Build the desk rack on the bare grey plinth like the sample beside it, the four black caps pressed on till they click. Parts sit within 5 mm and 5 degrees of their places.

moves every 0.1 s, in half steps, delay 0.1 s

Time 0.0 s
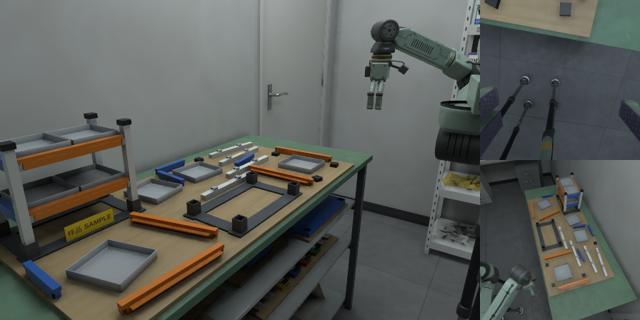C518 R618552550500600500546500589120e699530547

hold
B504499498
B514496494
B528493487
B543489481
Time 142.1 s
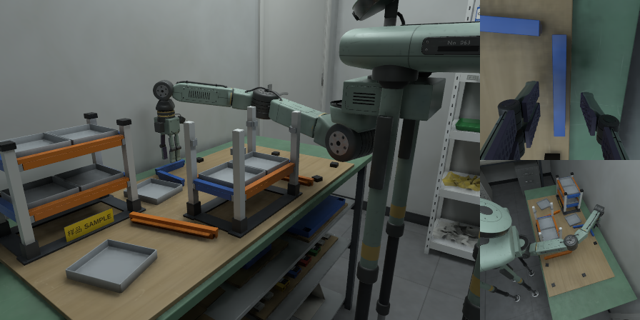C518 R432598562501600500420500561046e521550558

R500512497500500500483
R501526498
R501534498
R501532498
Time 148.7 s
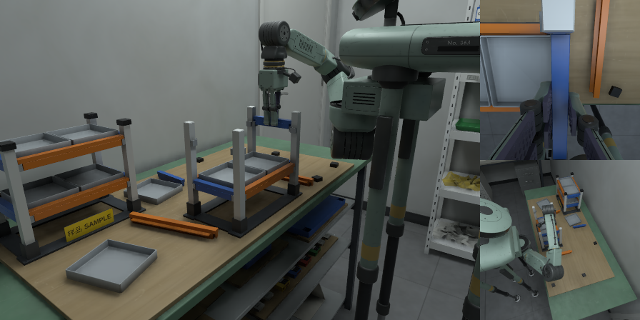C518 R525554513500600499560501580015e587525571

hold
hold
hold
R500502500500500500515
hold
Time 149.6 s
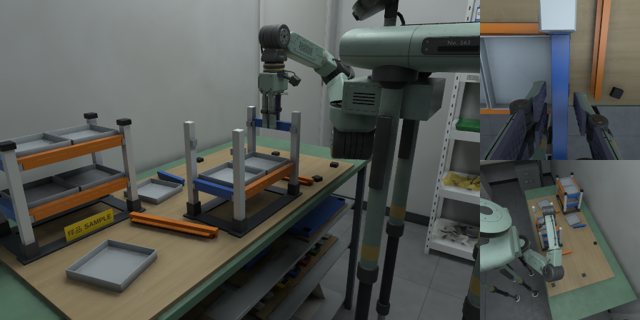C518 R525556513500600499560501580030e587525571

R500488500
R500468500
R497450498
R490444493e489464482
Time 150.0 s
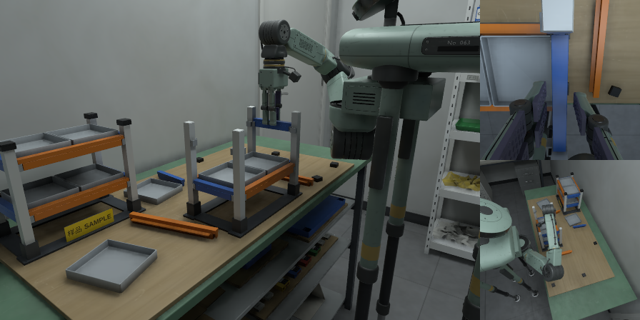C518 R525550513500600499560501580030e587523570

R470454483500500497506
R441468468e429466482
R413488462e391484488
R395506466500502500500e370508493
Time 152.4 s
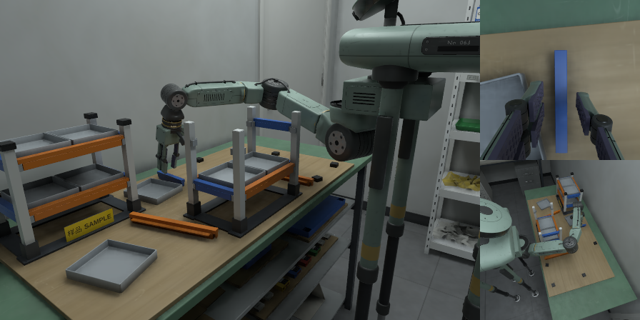C518 R437597533481597517567500574036e529541562

hold
R500516503500500500493e502500501
R499530504500498500500
R500538503
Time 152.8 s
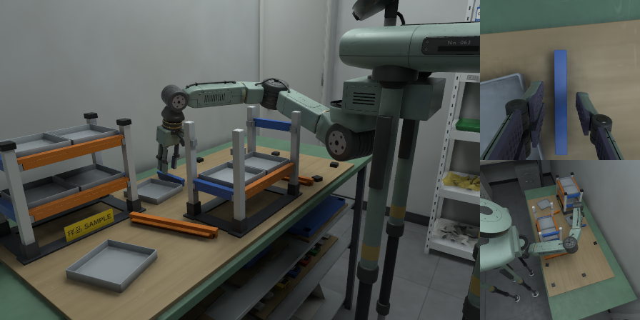C518 R437598533481597517567500574034e530541562

R499536502
R500532500
R500524500
R500512500
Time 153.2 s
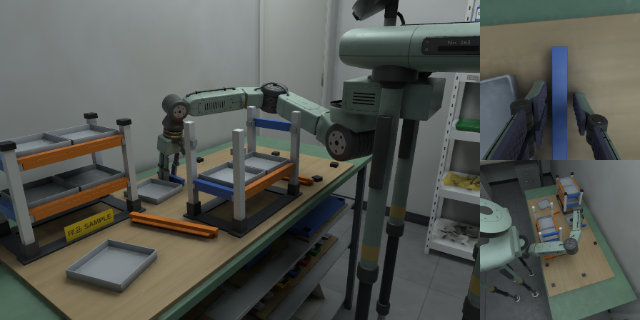C518 R437605533481597517567500575029e529545563

hold
R501500498
R501500498500500500478
hold
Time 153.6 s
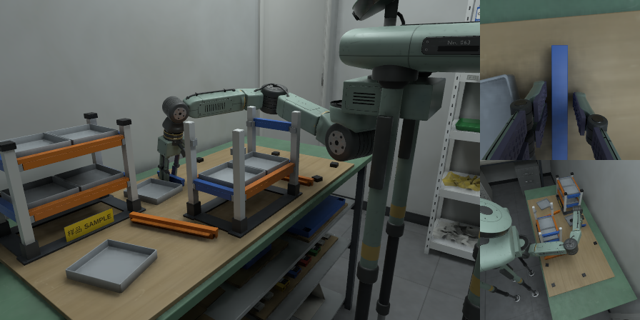C518 R437606533481597517567500575029e529546563

hold
hold
hold
hold
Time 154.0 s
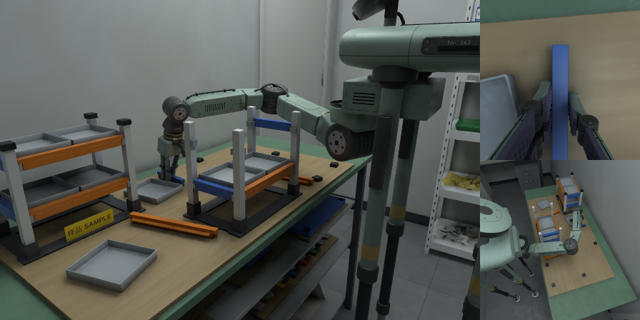C518 R437606533481597517567500575016e529546563

hold
hold
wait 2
R500478500
R502456504e505474496
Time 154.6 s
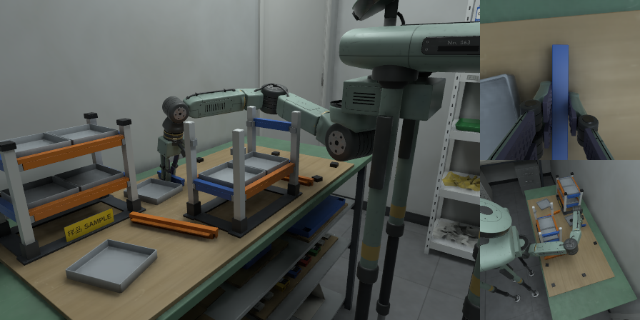C518 R437606533481597517567500575015e529546563

R510446513e514470501
R522450527e530474510
R541450546500498500500e550478523
R556442562e568474529
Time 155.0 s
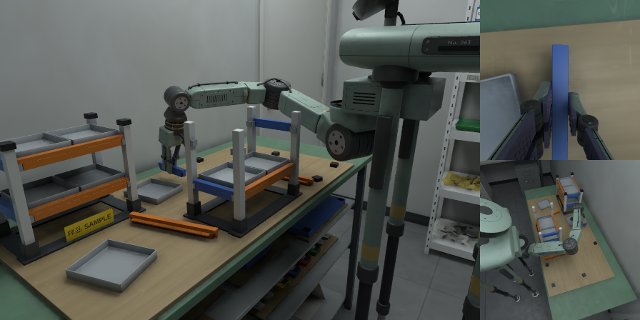C518 R439597536481597517567500575015e533541564

R566438572e576474529
R566438575e578476526
R565438576498498499500e579478522
R565436574e574478515
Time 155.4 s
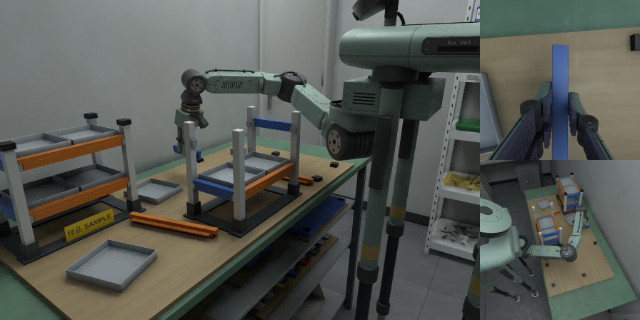C518 R451585550480596517566500575015e548536570

R566432575501498498500e572480511
R563432572e567482508
R560432573e560482503
R559430574e557480500
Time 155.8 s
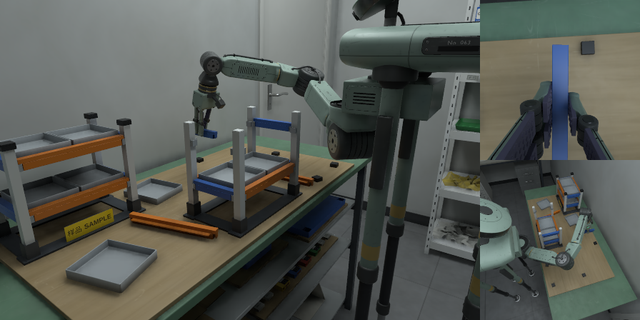C518 R466569567480597517565500576015e567531573

R559428572498498499500e550480497
R559426572e546480495
R557428570e538482493
R556426572e532480491
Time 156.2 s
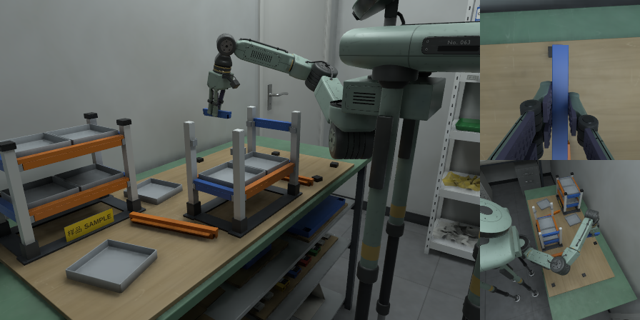C518 R477556580480597515564501577015e574528572

R558426576501498498500e527480490
R558434576e523482490
R563440582e523484490
R565450584502498501500e520488493
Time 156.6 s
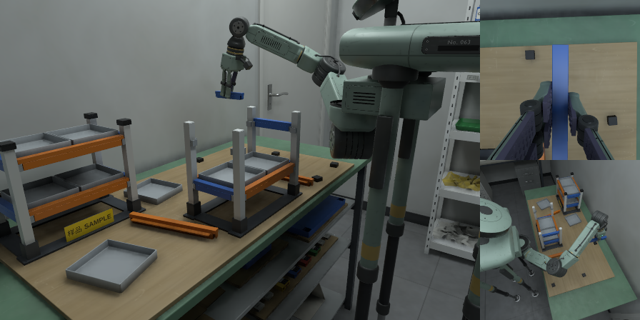C518 R489541595480597515563501578015e580524571

R566462585e519492494
R561476578e514496498
R551488566501500498500e510500500
R535498546e507502500
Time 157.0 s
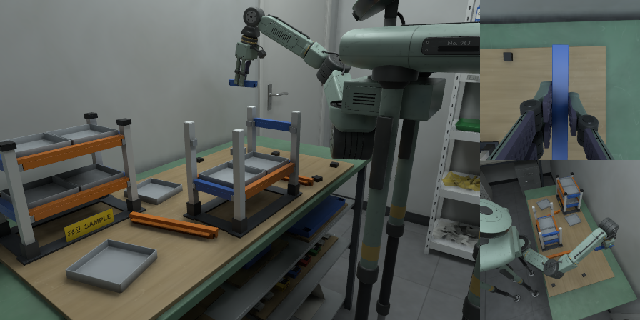C518 R502533612479597515562501578015e584522570

R516502522
hold
R498498499
hold
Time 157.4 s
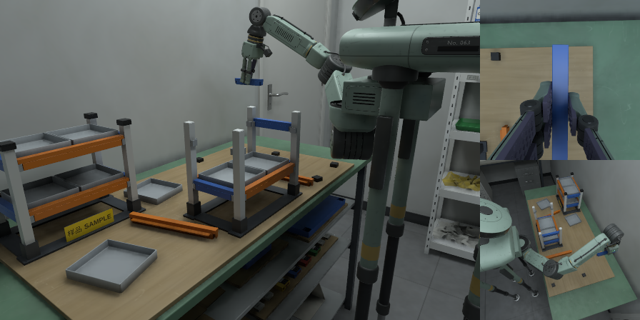C518 R507533618480597515562500578015e584523570

R500500500
B499502500
B498504500
B497507500
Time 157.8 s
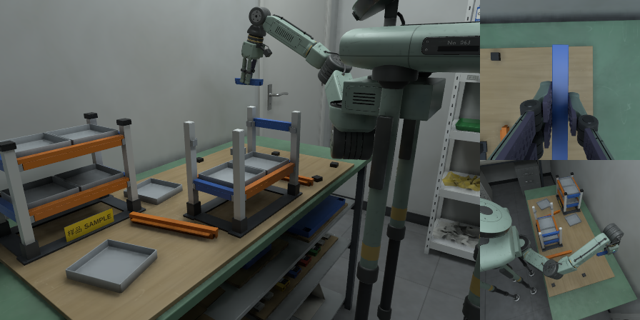C518 R507533618480597515562500578015e584523569

B496509500
B495512500
B494515500
B493517500
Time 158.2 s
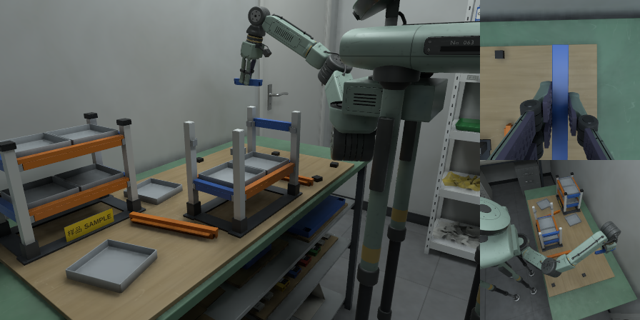C518 R506533613480597515562500578015e583523564

B492520500
B490522500
B489525500
B488527500
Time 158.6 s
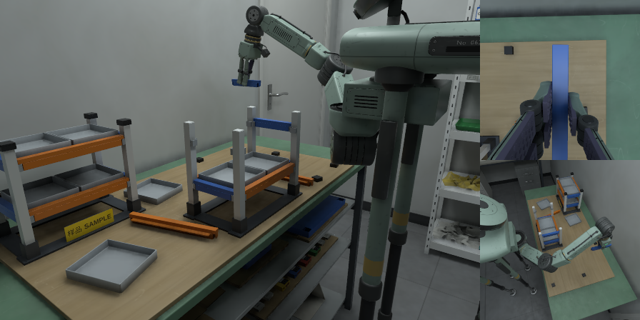C518 R504533605480597516562500578015e581523557

B488530500
B487532500
B486534500
B485536500
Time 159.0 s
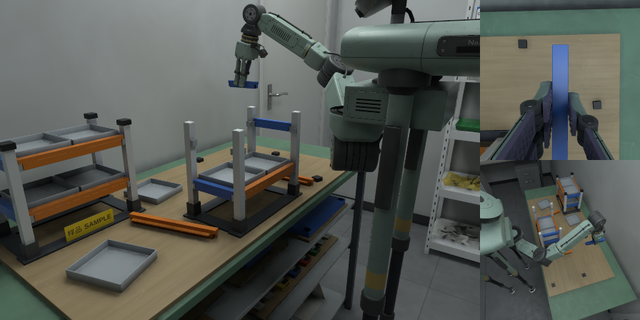C518 R501533592480597515562500578015e578523545

B484537500
B483539500
B482541500
B482542500
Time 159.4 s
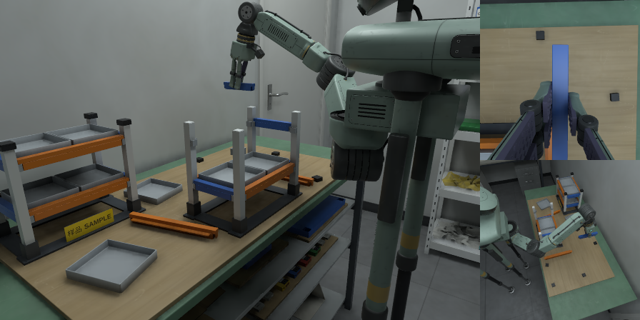C518 R496533573480597516562500578015e574523524

B481544499
B481544500
B481546500
B481546500
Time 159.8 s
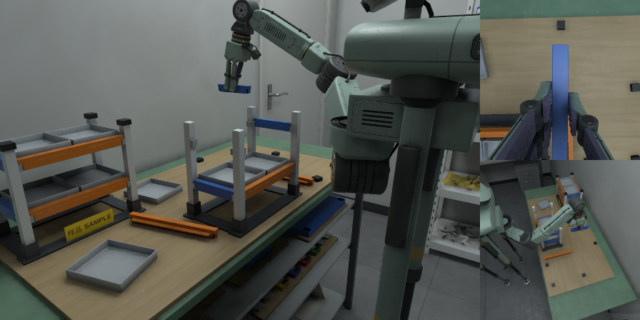C518 R492533556480597516562500578015e570523510

B480548500
B480548500
B480548500
B479549499
